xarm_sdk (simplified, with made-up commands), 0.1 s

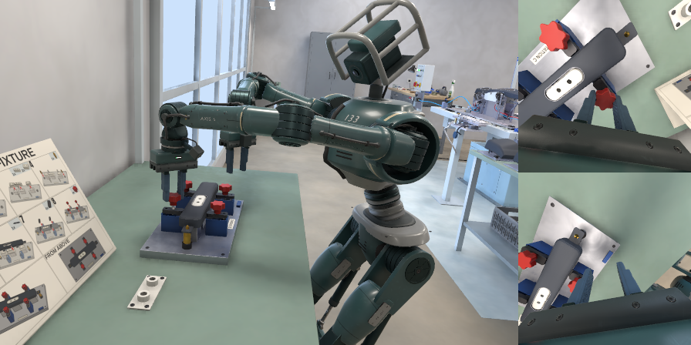R 410 -96 140, 0 0 -100, -85 -52 0, 43. L 603 92 118, 1 0 -100, 91 42 0, 29. Base. Camera 622 1113 482, -22 -94 -28, -98 21 7
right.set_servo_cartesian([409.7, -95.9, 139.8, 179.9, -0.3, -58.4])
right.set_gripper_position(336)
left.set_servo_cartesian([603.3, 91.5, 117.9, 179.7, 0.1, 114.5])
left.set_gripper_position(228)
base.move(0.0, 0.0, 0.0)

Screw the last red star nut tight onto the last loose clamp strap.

right.set_servo_cartesian([409.7, -95.8, 140.0, 179.9, -0.3, -58.4])
left.set_servo_cartesian([602.3, 91.5, 111.9, 179.8, 0.1, 115.8])
left.set_gripper_position(0)
base.move(-0.1, -0.1, 0.0)
